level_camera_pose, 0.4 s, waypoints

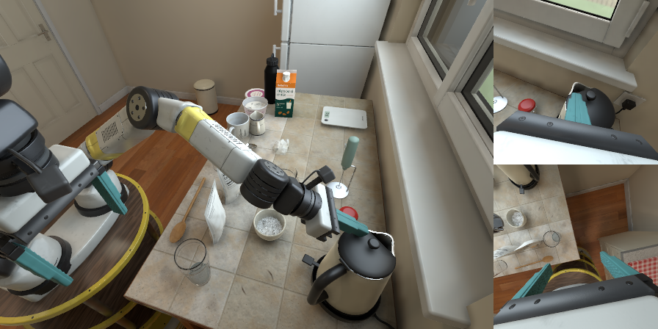R -257 329 185, 0 100 0, -30 0 -95, 110. L 233 497 284, 83 55 -9, -11 0 -99, 0. Camera 733, -3 70 72, 100 5 0
R436582296500600500470500405110 L558624321583555491489500401000

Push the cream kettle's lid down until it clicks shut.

L556617321581557491489500401040
